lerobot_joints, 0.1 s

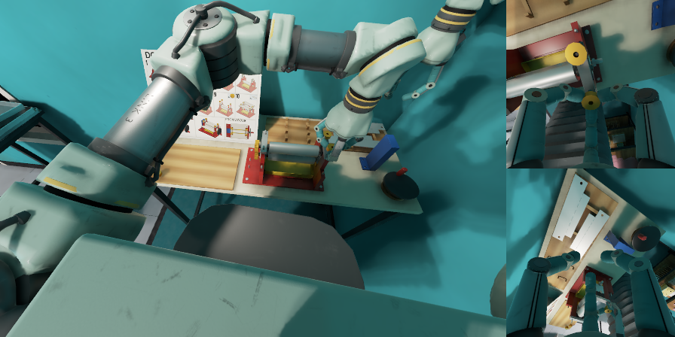R joints 117 29 -122 52 -96 111 -22, 623 -318 231, 0 0 -100, -100 -6 0, 36, tips 0 -26 147, 23 13 146, -23 13 147. L joints 104 -8 -92 82 -112 106 -16, 434 -145 153, 3 0 -100, 31 -95 2, 20, tips 0 19 132, 16 -9 132, -15 -7 132. Torso joints 307. Base. Camera 97 10 510, 56 10 -83, 18 -98 0
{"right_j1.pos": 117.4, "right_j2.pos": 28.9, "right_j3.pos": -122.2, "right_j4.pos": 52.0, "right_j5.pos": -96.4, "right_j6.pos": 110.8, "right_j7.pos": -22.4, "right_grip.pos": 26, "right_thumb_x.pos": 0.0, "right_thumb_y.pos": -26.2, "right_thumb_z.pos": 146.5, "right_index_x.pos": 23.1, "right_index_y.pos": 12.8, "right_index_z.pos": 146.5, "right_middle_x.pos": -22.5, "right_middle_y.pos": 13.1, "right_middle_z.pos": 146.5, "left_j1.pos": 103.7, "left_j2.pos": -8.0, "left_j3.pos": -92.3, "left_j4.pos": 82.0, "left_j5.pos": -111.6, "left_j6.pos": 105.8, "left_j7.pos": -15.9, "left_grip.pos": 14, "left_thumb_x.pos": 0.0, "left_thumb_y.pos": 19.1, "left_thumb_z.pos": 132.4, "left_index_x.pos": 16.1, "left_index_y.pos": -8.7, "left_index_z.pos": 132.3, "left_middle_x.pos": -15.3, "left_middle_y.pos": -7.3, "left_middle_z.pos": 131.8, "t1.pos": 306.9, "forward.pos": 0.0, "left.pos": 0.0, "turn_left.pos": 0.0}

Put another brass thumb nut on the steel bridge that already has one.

{"right_j1.pos": 117.4, "right_j2.pos": 28.9, "right_j3.pos": -122.2, "right_j4.pos": 52.0, "right_j5.pos": -96.4, "right_j6.pos": 110.8, "right_j7.pos": -22.4, "right_grip.pos": 26, "right_thumb_x.pos": 0.0, "right_thumb_y.pos": -26.3, "right_thumb_z.pos": 146.2, "right_index_x.pos": 23.5, "right_index_y.pos": 12.9, "right_index_z.pos": 146.6, "right_middle_x.pos": -22.9, "right_middle_y.pos": 13.2, "right_middle_z.pos": 146.7, "left_j1.pos": 103.0, "left_j2.pos": -7.9, "left_j3.pos": -92.8, "left_j4.pos": 82.2, "left_j5.pos": -112.0, "left_j6.pos": 105.3, "left_j7.pos": -15.5, "left_grip.pos": 3, "left_thumb_x.pos": 0.0, "left_thumb_y.pos": 15.6, "left_thumb_z.pos": 130.3, "left_index_x.pos": 11.1, "left_index_y.pos": -4.9, "left_index_z.pos": 129.3, "left_middle_x.pos": -11.9, "left_middle_y.pos": -5.6, "left_middle_z.pos": 129.8, "t1.pos": 306.9, "forward.pos": 0.1, "left.pos": 0.0, "turn_left.pos": 0.0}
